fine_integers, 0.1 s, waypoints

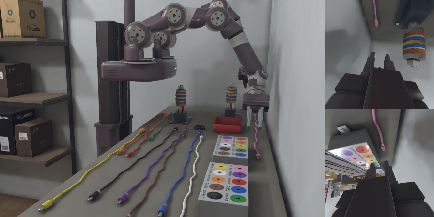R 525 -251 986, -2 -65 -76, 100 -2 -1, 27. L 506 315 1066, 10 73 -67, -99 14 0, 30. Base. Camera 485 -1331 1257, -27 94 -20, 96 27 0
52453,-25109,98602,18363,17991,-6805,2726,50617,31473,106632,-15882,18284,7065,2961,0,0,0

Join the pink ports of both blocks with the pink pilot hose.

52931,-25326,97467,18409,17977,-6788,2726,52637,32188,101657,-15839,18287,6962,2961,68,-10,-4
